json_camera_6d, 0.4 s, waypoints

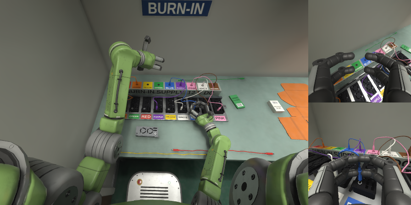R 246 7 755, -32 -77 56, 95 -26 18, 0, tips 18 -7 130, 18 5 130, -18 10 129, -18 -10 129. L 6 -213 631, 45 -24 86, 84 45 -31, 21, tips 19 18 131, 18 -19 130, -18 -19 130, -18 19 131. Base. Camera 711, 0 -57 -82
{"right": {"position": [0.246, 0.007, 0.755], "rotation": [-0.005, -0.585, -0.811, 0.948, -0.262, 0.183], "gripper": 0.000, "thumb": [0.018, -0.007, 0.130], "index": [0.018, 0.005, 0.130], "middle": [-0.018, 0.010, 0.129], "ring": [-0.018, -0.010, 0.129]}, "left": {"position": [0.006, -0.213, 0.631], "rotation": [0.316, -0.860, -0.402, 0.837, 0.452, -0.309], "gripper": 0.021, "thumb": [0.019, 0.018, 0.131], "index": [0.018, -0.019, 0.130], "middle": [-0.018, -0.019, 0.130], "ring": [-0.018, 0.019, 0.131]}, "base": [0.000, 0.000, 0.000]}

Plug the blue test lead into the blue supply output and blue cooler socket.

{"right": {"position": [0.245, 0.014, 0.764], "rotation": [-0.005, -0.586, -0.810, 0.948, -0.262, 0.183], "gripper": 0.000, "thumb": [0.018, 0.011, 0.116], "index": [0.018, -0.022, 0.107], "middle": [-0.018, -0.016, 0.109], "ring": [-0.018, 0.016, 0.109]}, "left": {"position": [0.006, -0.213, 0.630], "rotation": [0.316, -0.860, -0.402, 0.837, 0.452, -0.309], "gripper": 0.021, "thumb": [0.019, 0.018, 0.131], "index": [0.018, -0.018, 0.130], "middle": [-0.018, -0.019, 0.130], "ring": [-0.018, 0.018, 0.130]}, "base": [0.000, 0.000, 0.000]}
